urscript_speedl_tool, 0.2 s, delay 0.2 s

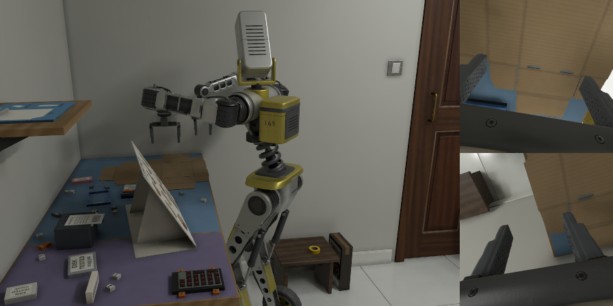R -138 519 2069, 0 100 0, -100 0 -8, 60. L -305 520 1929, 0 100 0, 100 0 8, 110. Base. Camera 685, 0 29 96, 100 1 0

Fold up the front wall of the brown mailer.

speedl(in_tool([0.000, 0.000, 0.000, 0.00, 0.00, 0.00]), a=5) # right
rq_move(116) # right
speedl(in_tool([0.002, 0.002, 0.001, 0.00, 0.00, 0.00]), a=5) # left
rq_move(0) # left
set_base([0.000, 0.000, 0.08])
